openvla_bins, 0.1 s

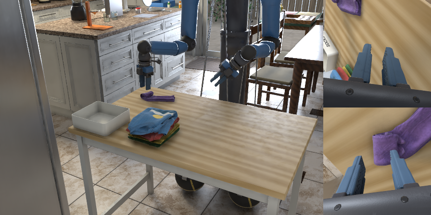R -92 -120 1877, 0 90 43, 64 33 -69, 43. L 272 -131 1719, -67 61 43, 72 68 15, 22. Base. Camera 1505, -3 -91 -41

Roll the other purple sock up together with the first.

128 132 130 123 135 127 116 128 128 128 128 128 128 59 128 128 128
